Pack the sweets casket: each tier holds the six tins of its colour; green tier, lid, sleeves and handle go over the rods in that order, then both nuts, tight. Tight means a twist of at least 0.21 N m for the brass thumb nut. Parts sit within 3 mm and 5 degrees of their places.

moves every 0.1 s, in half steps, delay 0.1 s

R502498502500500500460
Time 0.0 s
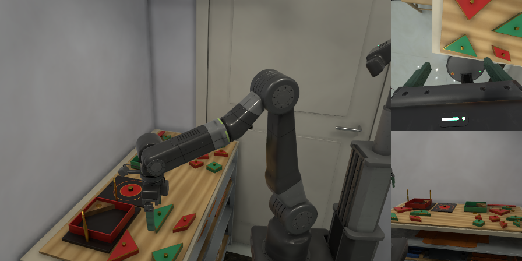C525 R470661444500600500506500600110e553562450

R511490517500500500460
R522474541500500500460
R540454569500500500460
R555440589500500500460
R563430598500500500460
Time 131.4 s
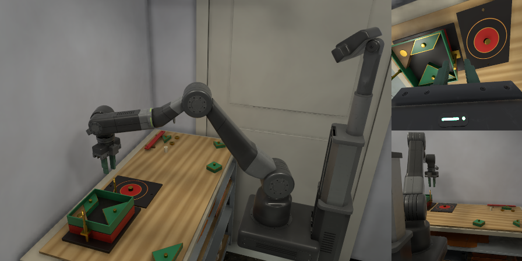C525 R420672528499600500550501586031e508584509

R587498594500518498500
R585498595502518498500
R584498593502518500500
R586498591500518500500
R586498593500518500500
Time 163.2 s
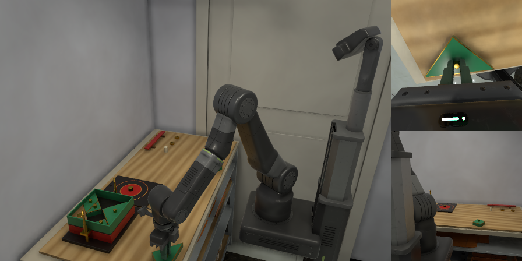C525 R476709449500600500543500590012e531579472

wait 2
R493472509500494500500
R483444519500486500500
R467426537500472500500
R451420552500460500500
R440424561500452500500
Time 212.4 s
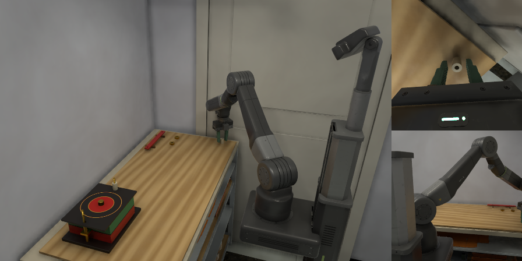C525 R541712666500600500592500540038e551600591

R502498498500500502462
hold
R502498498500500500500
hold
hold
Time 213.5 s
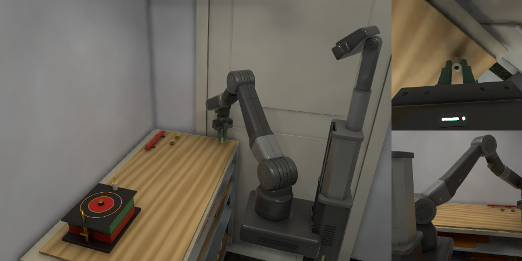C525 R539707663500600500591500541019e551595587

R448432423500484500500
R441430412500482500500
R440430410498480500500
R440432410498480500500
R438434410500482500500
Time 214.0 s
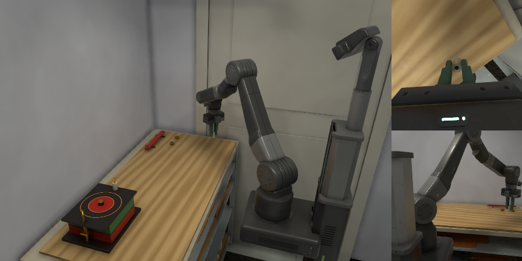C525 R523688641500600500582500557019e548579566

R436438406500482500500
R436442404498480500500
R435448402498478500500
R433456401498478500500
R431462399500480500500
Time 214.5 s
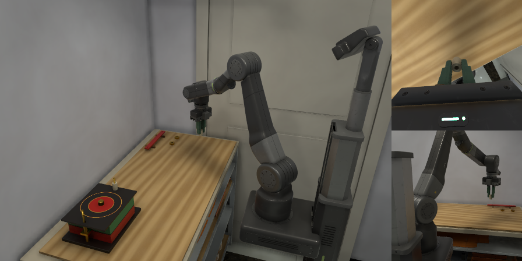C525 R505673615500600500570500572019e548569546

R431466399500480500500
R430472397498478502500
R430476397498478502500
R430480395498478500500
R428482395498478500500
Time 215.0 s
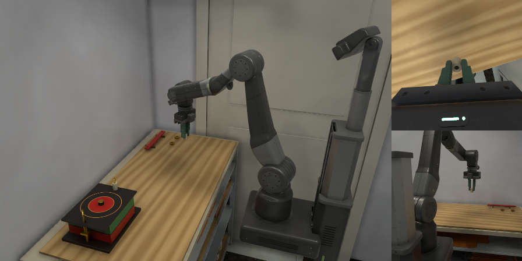C525 R486666587500600500554500584019e547565531

R426486396500478500500
R428490395500478500500
R428492395498478500500
R428494395498478502500
R428496395498478502500
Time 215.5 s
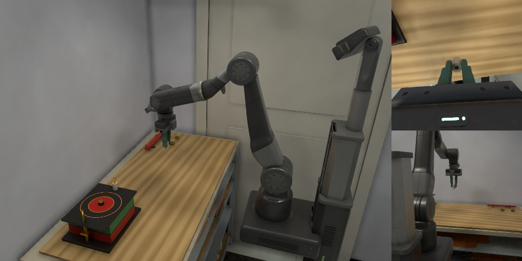C525 R466663558500600500535499594019e541566521

R428498395498478502500
R426500396498478500500
R426500396500476500500
R428500397500476500500
R430500397498478500500
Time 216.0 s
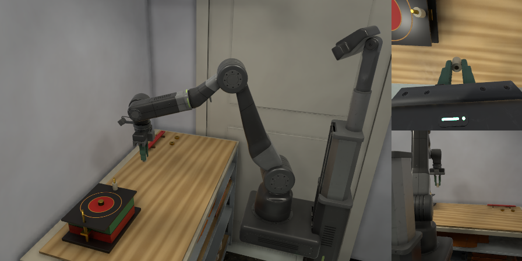C525 R445663529501600501514499599019e530571512

R428502397498478502500
R428504397498478502500
R430504397498478502500
R430504397500478500500
R430506397500478500500
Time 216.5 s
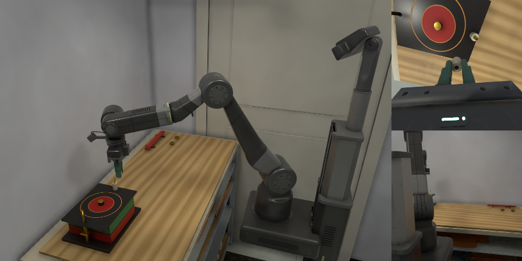C525 R425664500500600500493500600019e515581499

R431510399498478502500
R431516401498478502500
R434520405500480500500
R443522417500482500500
R459518437498486502500
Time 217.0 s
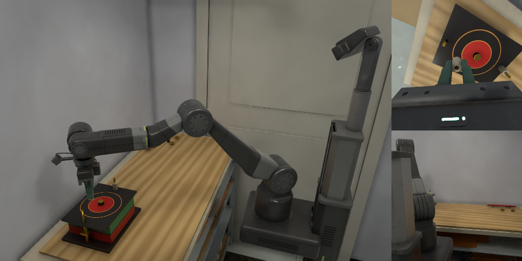C525 R406669473501600501473499596019e498602485

R479508467498492502500
hold
hold
hold
hold
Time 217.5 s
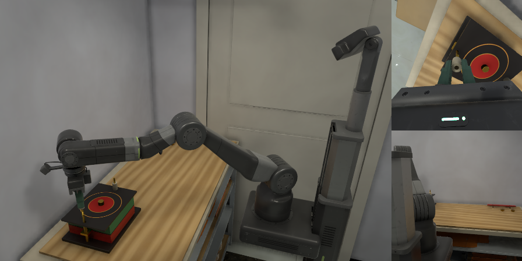C525 R404671469500600500470500595019e495606482

hold
R503498504
R503498506
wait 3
R502500502
R502504502
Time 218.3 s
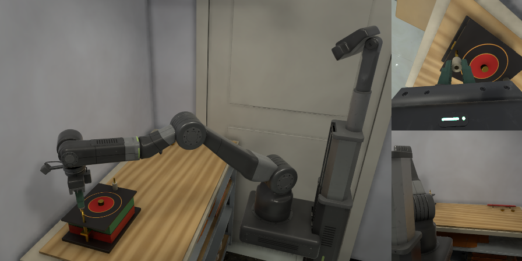C525 R403671469500600500470500595019e495606483

R504508501
R504508501
R504506501
R502508502
R502508502
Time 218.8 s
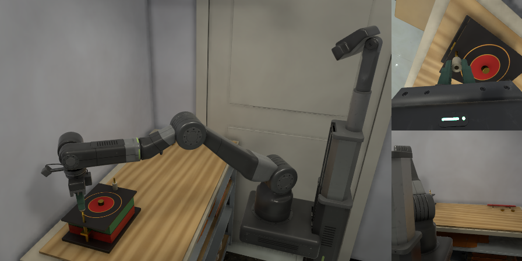C525 R404674470500600500470500595019e495606483

R502508502
R502508502
hold
hold
hold
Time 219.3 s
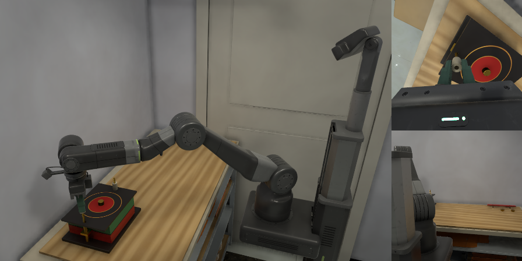C525 R404676470500600500470500595019e495607483

R504514501
R504532501
R502542502
R502540502
R502532502
R502522502
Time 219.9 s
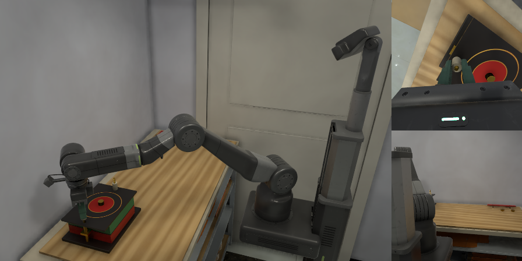C525 R404685470500600500470500595019e494608482

R504512501
hold
hold
R502498502
hold
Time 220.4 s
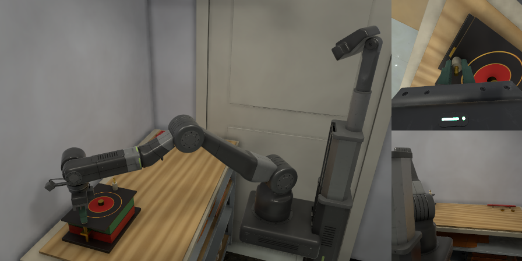C525 R404687470500600500470500595019e494609482

hold
hold
R502498502500500500521
hold
hold
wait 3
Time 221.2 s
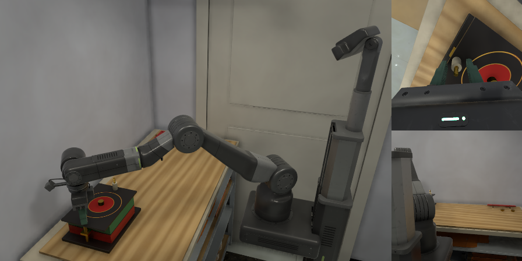C525 R404687470500600500470500595040e494609482

R504484499
R504452499
R502426502500500500504
R503422506500502500500
R505434521500510500500
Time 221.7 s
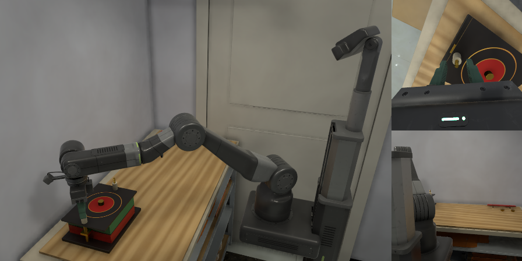C525 R404676470500600500470500595040e495606483

R510458557500526500500
R515480591500540500500
R518492613500550500500
R520496622500556500500
R518498627500558500500
